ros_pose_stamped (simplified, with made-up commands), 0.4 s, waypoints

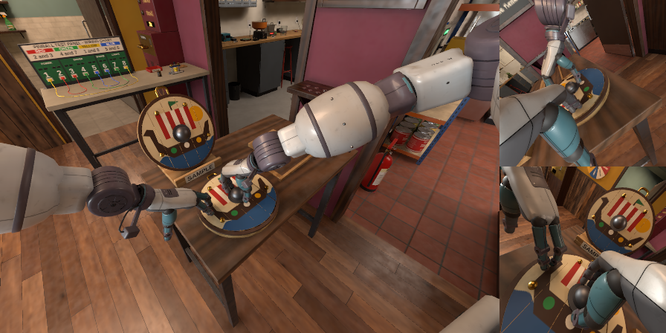R 653 -167 868, 0 -1 -100, 88 47 0, 58, tips 21 19 153, 30 97 155, 6 97 155. L 604 9 860, 3 -4 -100, -27 96 -5, 119, tips 21 14 152, 30 -130 154, 5 -130 154. Base. Head -23 41. Camera 218 -33 1381, 70 -29 -65, -39 -92 0
right_pose: {position: {x: 0.6534, y: -0.1668, z: 0.8681}, orientation: {x: 0.512, y: 0.859, z: -0.005, w: 0.004}}
right_gripper: {position: 0.0582}
right_thumb: {thumb_x: 0.0213, thumb_y: 0.0188, thumb_z: 0.1534}
right_index: {index_x: 0.0296, index_y: 0.0975, index_z: 0.1545}
right_middle: {middle_x: 0.0060, middle_y: 0.0973, middle_z: 0.1550}
left_pose: {position: {x: 0.6036, y: 0.0091, z: 0.8599}, orientation: {x: -0.135, y: 0.991, z: -0.021, w: 0.010}}
left_gripper: {position: 0.1190}
left_thumb: {thumb_x: 0.0214, thumb_y: 0.0137, thumb_z: 0.1519}
left_index: {index_x: 0.0299, index_y: -0.1297, index_z: 0.1536}
left_middle: {middle_x: 0.0055, middle_y: -0.1303, middle_z: 0.1544}
base: {forward: 0.0000, left: 0.0000, turn_left: 0.000}
head: {pan: -0.398, tilt: 0.712}

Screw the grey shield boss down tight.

right_pose: {position: {x: 0.6558, y: -0.1677, z: 0.8698}, orientation: {x: 0.360, y: 0.933, z: 0.002, w: 0.001}}
right_thumb: {thumb_x: 0.0214, thumb_y: 0.0189, thumb_z: 0.1534}
right_index: {index_x: 0.0295, index_y: 0.0979, index_z: 0.1552}
right_middle: {middle_x: 0.0061, middle_y: 0.0970, middle_z: 0.1550}
left_pose: {position: {x: 0.6030, y: 0.0110, z: 0.8517}, orientation: {x: -0.135, y: 0.991, z: -0.002, w: 0.003}}
left_thumb: {thumb_x: 0.0214, thumb_y: 0.0135, thumb_z: 0.1519}
left_index: {index_x: 0.0299, index_y: -0.1296, index_z: 0.1536}
left_middle: {middle_x: 0.0061, middle_y: -0.1265, middle_z: 0.1557}
base: {forward: 0.0001, left: 0.0000, turn_left: 0.000}
